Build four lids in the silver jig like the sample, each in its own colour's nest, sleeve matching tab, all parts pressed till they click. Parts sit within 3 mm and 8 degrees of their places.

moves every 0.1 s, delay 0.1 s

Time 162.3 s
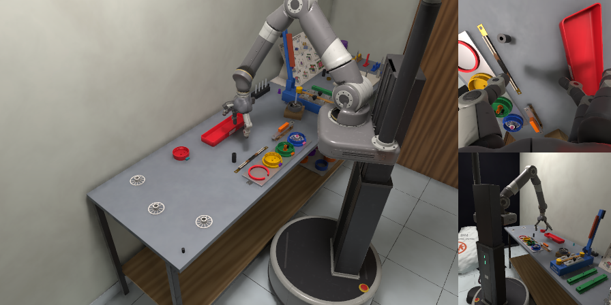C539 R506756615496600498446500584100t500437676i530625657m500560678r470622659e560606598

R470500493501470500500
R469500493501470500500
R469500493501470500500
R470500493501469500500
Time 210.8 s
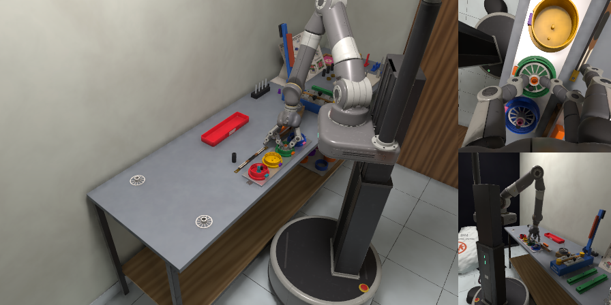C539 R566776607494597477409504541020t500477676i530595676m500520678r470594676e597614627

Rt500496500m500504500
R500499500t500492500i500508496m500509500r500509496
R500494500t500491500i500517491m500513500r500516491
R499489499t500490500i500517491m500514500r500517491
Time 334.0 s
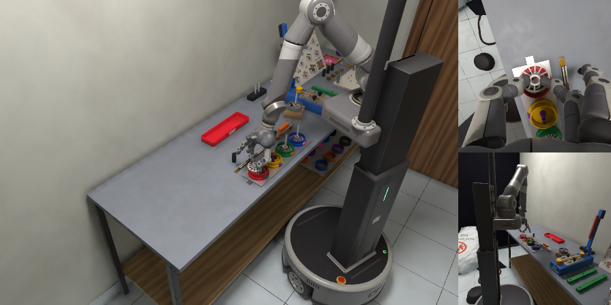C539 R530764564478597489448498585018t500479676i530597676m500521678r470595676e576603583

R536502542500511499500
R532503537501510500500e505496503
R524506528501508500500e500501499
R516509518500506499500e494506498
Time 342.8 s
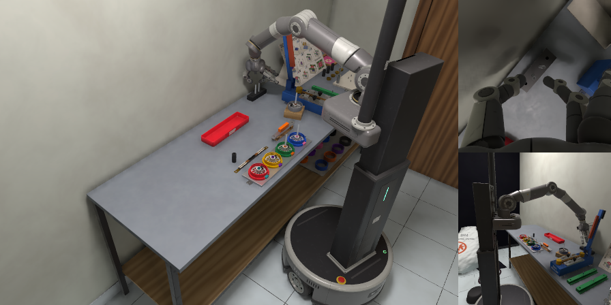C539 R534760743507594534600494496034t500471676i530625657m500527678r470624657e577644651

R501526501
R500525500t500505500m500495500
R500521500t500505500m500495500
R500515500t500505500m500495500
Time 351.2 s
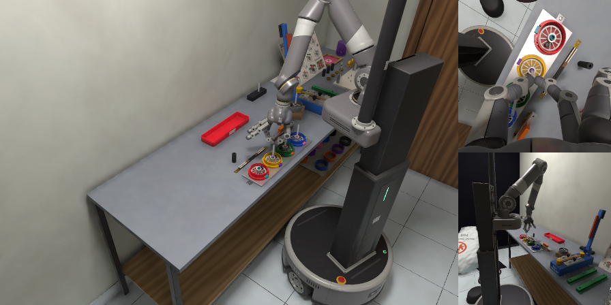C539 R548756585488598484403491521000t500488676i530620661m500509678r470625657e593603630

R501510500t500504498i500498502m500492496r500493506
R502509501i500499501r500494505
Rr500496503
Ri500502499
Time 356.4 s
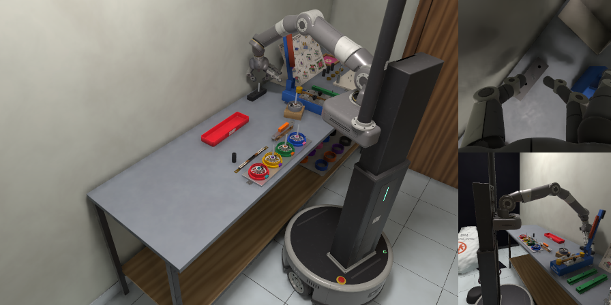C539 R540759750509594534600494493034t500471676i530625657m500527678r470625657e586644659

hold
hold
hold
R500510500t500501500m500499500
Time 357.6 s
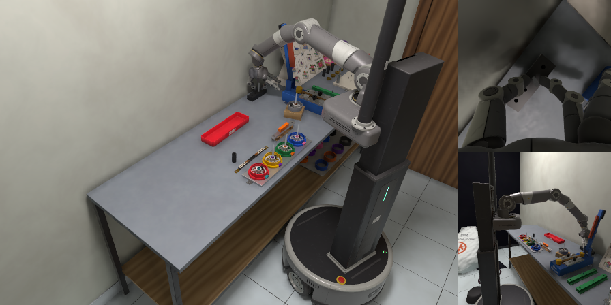C539 R540774750509594534600494493014t500480676i530625657m500517678r470625657e584655661

Rt500505500m500495500
Rt500505500m500495500
Rt500505500m500495500
R500498500t500501500m500498499
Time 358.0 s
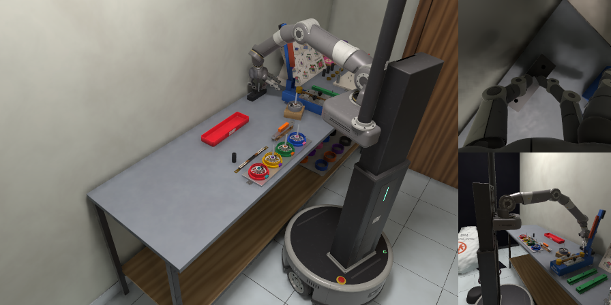C539 R540774750509594534600494493006t500485676i530625657m500513679r470625657e584655661

R500490500t500504498i500497502m500492496r500497503
R500480498500499500500t500507496i500493506m500487493r500493506
R500469488500495500500t500509496i500493506m500486494r500493506
R500465475500490500500t500509496i500492506r500492506
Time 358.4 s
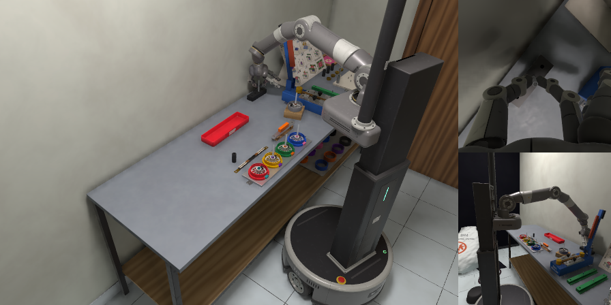C539 R540766748507594534600494496003t500485675i530620661m500512677r470620662e585646659

R498473461500487500500i500492506r500492506e509450483
R498485449499485499500i500492506m500487495r500492506
R497494443499483499500i500492505r500492505
R497498440499483500500i500492505r500492505
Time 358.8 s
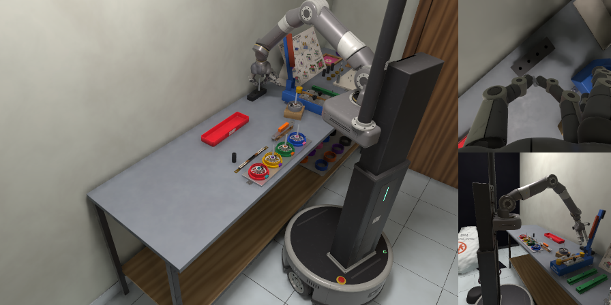C539 R539758727499594535598493519003t500485675i530610668m500512677r470611668e588625650

R498500438499483500500i500492505r500492505
R498500439500482500500i500492505r500492505
R497500439499482499500i500492504r500493504
R497500439499483499500i500495502r500496502
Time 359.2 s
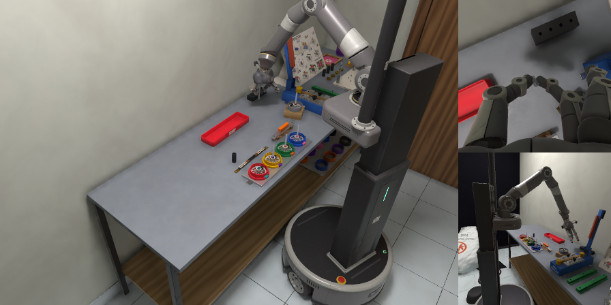C539 R538757699490594534589493546003t500485675i530601674m500512677r470601674e586612636

R498501439499483500500
R498501438499482500500i500497501r500498501
R497500439500482499500
R497500439500483499500
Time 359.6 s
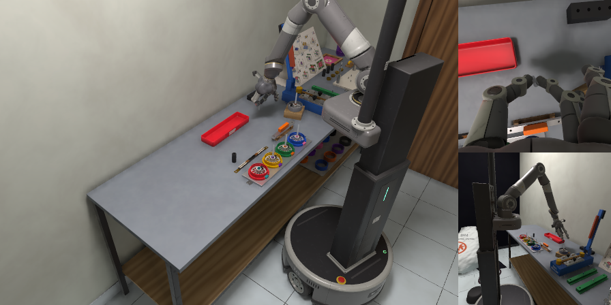C539 R537757672481594530573493568003t500485675i530596675m500512677r470599675e581605618

R497501439499483500500
R498501440499482500500
R498500440500482500500
R496500439500483500500e495496454
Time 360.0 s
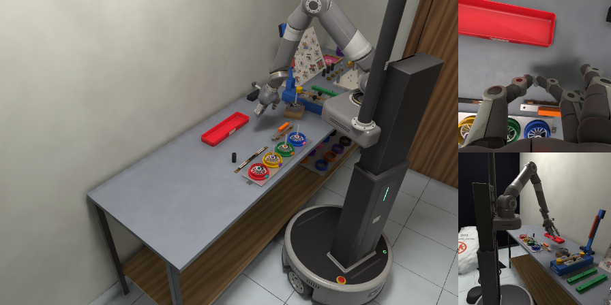C539 R535758644473594523551493586003t500485675i530596676m500512677r470598675e578602598

R497501439500483499500e498497456
R497501440500482499500e501498460
R497500440499482500500e504497463
R497500440499482500500
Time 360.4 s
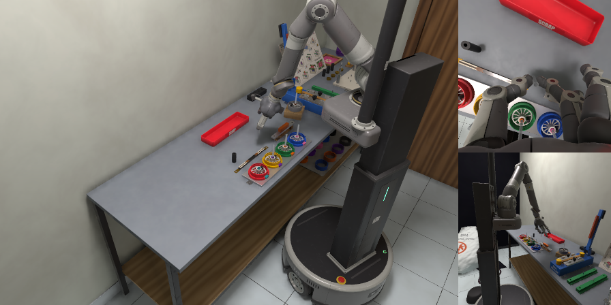C539 R534758617468594515526493596003t500485675i530596676m500512677r470598675e578601578

R497500440500482500500
R496500440500483500500
R496500439499483500500e510499471
R497501440499482500500
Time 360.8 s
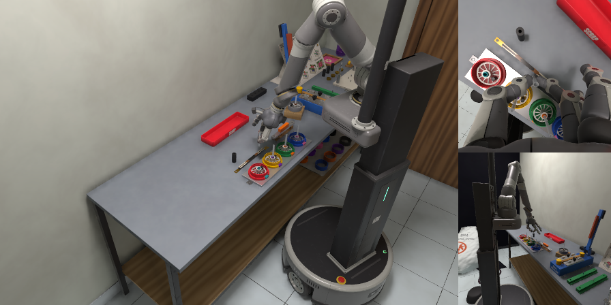C539 R532758589466594506499493600003t500485675i530596676m500512677r470598675e582600563

R497502444500483500500
R497503450500485500500
R498507462499488500500
R499510477499492500500
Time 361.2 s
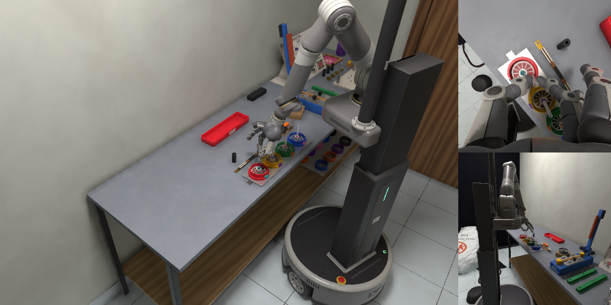C539 R531759567465594498476493597003t500485675i530596676m500512677r470598675e585601554

R499508490
R500503497499499500500
hold
hold
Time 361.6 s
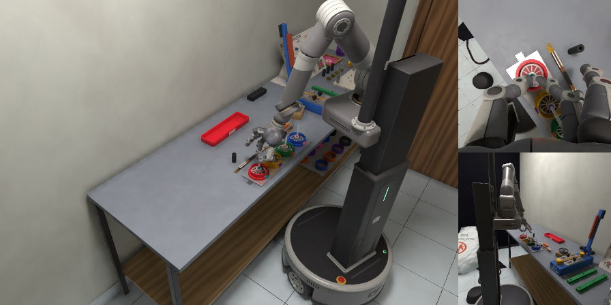C539 R531762564465594497473494596003t500485675i530596676m500512677r470598675e584603553

R500500500
hold
hold
R500502499
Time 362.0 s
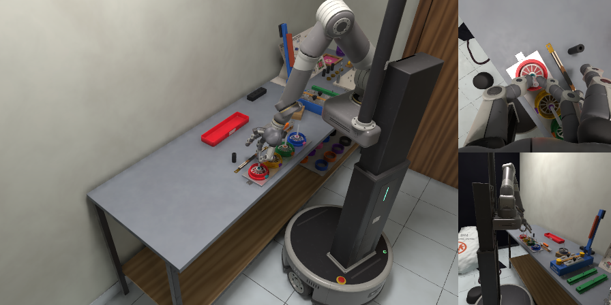C539 R531762564465594496473494596003t500485675i530596676m500512677r470598675e584603553

R500504498e500505490
R500505499500500501500e500506489
R500505500e498506494
R500505500e496505496
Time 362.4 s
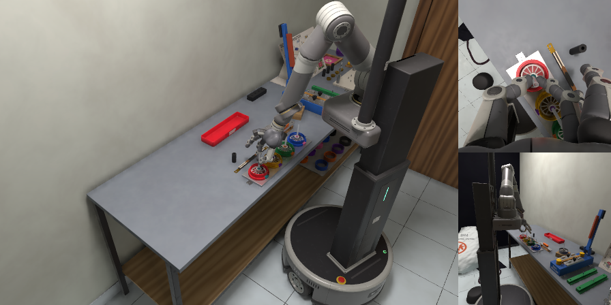C539 R531764564465593496473494596003t500485675i530596676m500512677r470598675e583606550

R500505500e496505496
Re498504497
R500501500
hold
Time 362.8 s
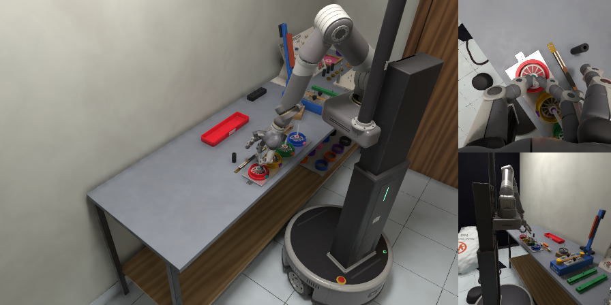C539 R531765564465593496473494596003t500485675i530596676m500512677r470598675e582607548

hold
R500501500t500507497m500490496r500499500
R500503500t500502499m500497499r500499500
R500503500t500499500m500501500r500501500
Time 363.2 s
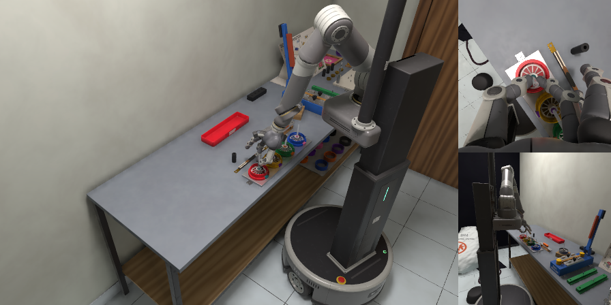C539 R531766564465593496473494596004t500485675i530596676m500512678r470597676e582608548

R500502500t500498500m500502500r500501500
Rt500497500m500503500
Rt500497500
Rm500502500
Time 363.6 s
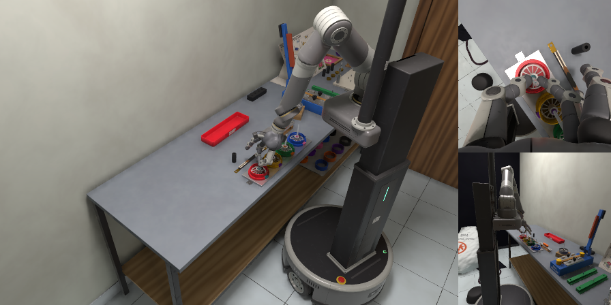C539 R531766564465593496473494596009t500482675i530596676m500515678r470598675e581608548

R501498500500500499500t500498500i500513493m500502500r500512493
R501491500501500496500i500520489m500502500r500519488
R500484499502500493500t500499500i500520488m500502500r500519487
R499480500503500493500i500516489r500515488
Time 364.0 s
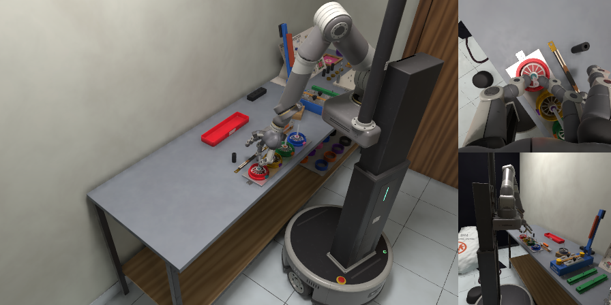C539 R531763563470595498473493596013t500481676i530613667m500517678r470614666e582603556

R498482501503500493500t500499500i500511491r500510492
R497484500503500494500
R497484500503500494500i500504496r500504497
R499488499501500495500
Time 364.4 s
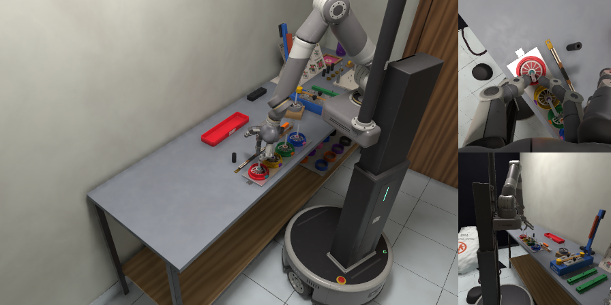C539 R530755564479598503472491596015t500480676i530623658m500518678r470624658e583597574

Ri500502499
hold
R501500499500500500500
hold
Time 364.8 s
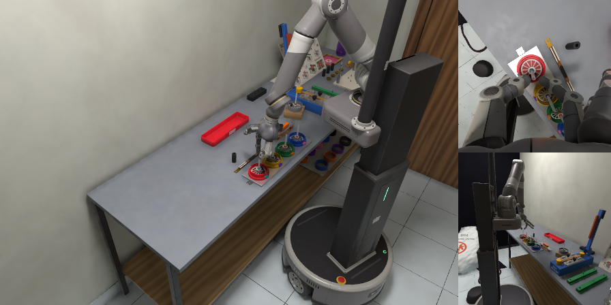C539 R530754563481598503472491596015t500480676i530625657m500518678r470625657e583597577

hold
R500501500t500504500m500496500
hold
R500501500t500504500m500496500
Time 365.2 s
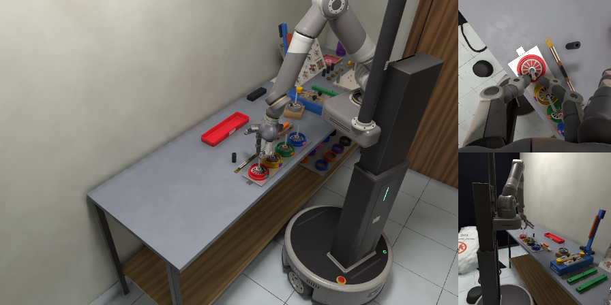C539 R531754563481598503472491596010t500482676i530625657m500515678r470625657e583597577

Rt500504500m500495500
Rt500504500
Rt500504500m500495500
R500503500t500504500m500495500
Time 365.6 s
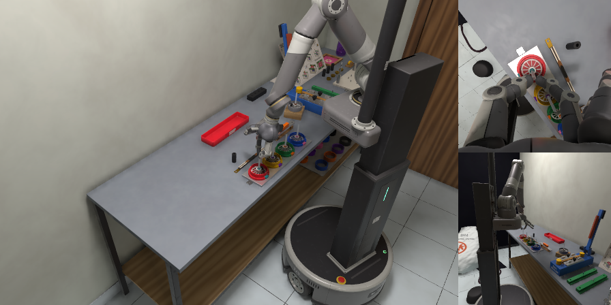C539 R531754563481598503472491596001t500486676i530625657m500511678r470625657e583597577

R500506500t500504500
R500509500t500500501m500499500
R501510500t500504498i500498502m500492496r500499501
R502509501i500496503r500498502
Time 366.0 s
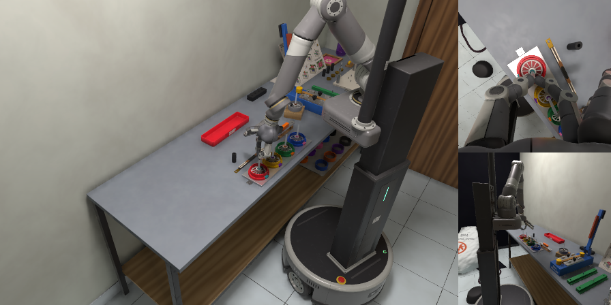C539 R530756563480598503472491596000t500488676i530625657m500510678r470625657e582598574

Rr500497503
Ri500497502
Ri500497502
hold
R502512500
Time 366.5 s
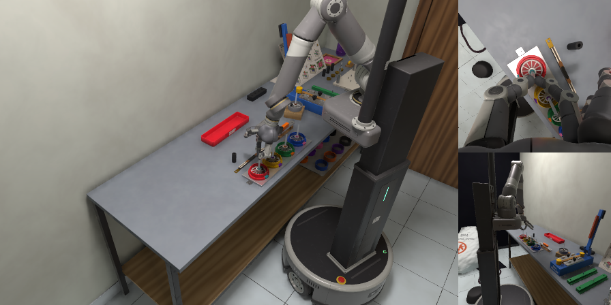C539 R530757563480598503472491596000t500488675i530619661m500510677r470622660e582598574

R503516500
R503515501
hold
hold
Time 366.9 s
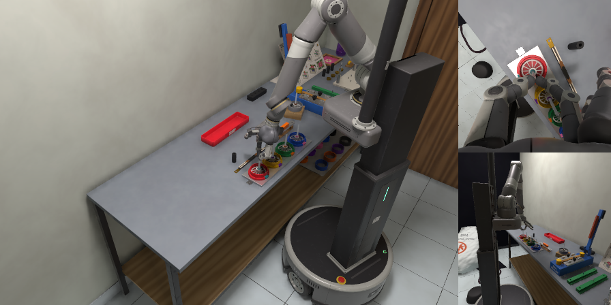C539 R531757563479598503472491596000t500489674i530618662m500512677r470622660e581599573

R502514501
hold
hold
R501508501t500502500i500499501m500492499r500499501
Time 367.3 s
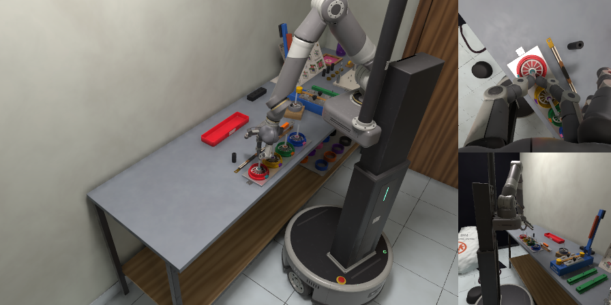C539 R531757563479598503472491596000t500489674i530618662m500512677r470622660e581599572

R500502501t500501500i500500501m500497500r500499500
R499498501t500499500i500501500m500501500r500501500
R500494500t500498500i500500499m500503500r500501500
R500493500t500497499i500499500m500504499e502496510
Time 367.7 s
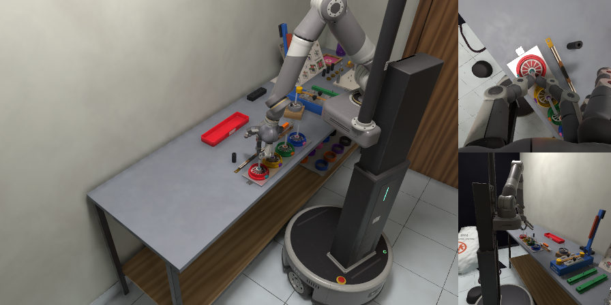C539 R531756563480598503472491596001t500488674i530620661m500512677r470620661e583598575

Rt500492500m500507500r500502498
R500500500t500492501i500501499m500507501r500502498
R500503499t500492501i500505496r500505496
R500508500499500500500t500495501m500503501
